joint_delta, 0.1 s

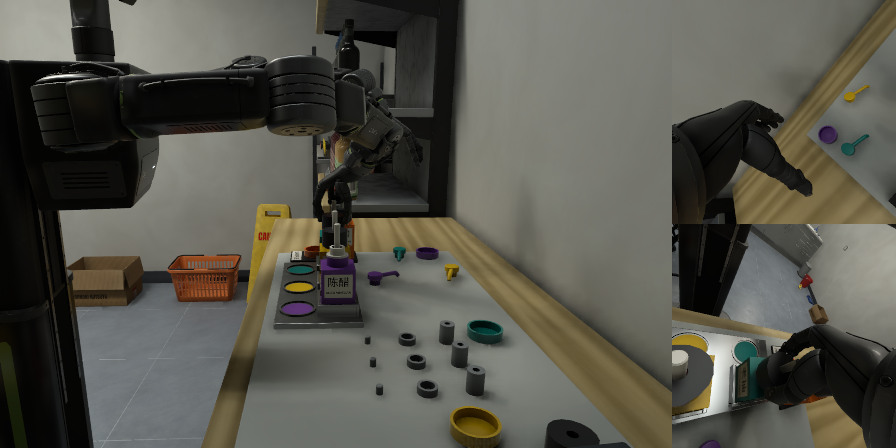R joints 96 21 -105 79 135 -73 -87, 478 -7 996, 0 -1 -100, -69 73 -1, 44, tips 12 9 104, 20 65 106, 6 67 106, -8 34 55, -18 33 50. L joints 110 31 -112 76 95 -48 23, 662 131 1092, 1 0 -100, -92 40 -1, 81, tips 13 10 103, 18 -89 104, 3 -90 105, -11 -90 102, -24 -88 86. Torso joints 749. Base. Camera 275 -942 1217, 21 95 -24, 98 -22 0

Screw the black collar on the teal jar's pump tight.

R555578436649450740793482t502517498i499495499m499492498r500500497l500500498 B500500500
